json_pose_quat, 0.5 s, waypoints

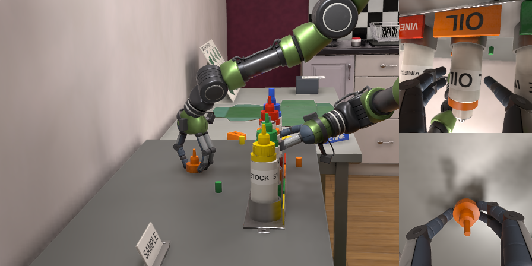R 646 -213 20, -2 0 -100, -87 49 2, 39, tips 0 -28 145, 12 28 147, -12 28 146. L 435 -99 104, 89 -25 -37, 26 96 0, 69, tips 0 44 146, 12 -43 147, -12 -43 147. Base. Camera 394 1327 483, 15 -96 -23, -99 -14 -3
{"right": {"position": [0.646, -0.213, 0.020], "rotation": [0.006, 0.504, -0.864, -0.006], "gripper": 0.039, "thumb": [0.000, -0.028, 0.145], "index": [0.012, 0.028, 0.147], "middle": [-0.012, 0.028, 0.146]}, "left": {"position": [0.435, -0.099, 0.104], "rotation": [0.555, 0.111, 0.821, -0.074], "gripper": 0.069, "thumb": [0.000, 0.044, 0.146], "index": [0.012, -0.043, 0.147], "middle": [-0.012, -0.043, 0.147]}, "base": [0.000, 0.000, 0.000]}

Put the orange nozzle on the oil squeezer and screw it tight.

{"right": {"position": [0.594, -0.181, 0.119], "rotation": [0.005, 0.554, -0.833, -0.008], "gripper": 0.023, "thumb": [0.000, -0.015, 0.141], "index": [0.012, 0.017, 0.144], "middle": [-0.012, 0.017, 0.143]}, "left": {"position": [0.435, -0.100, 0.104], "gripper": 0.070, "middle": [-0.012, -0.044, 0.147]}}
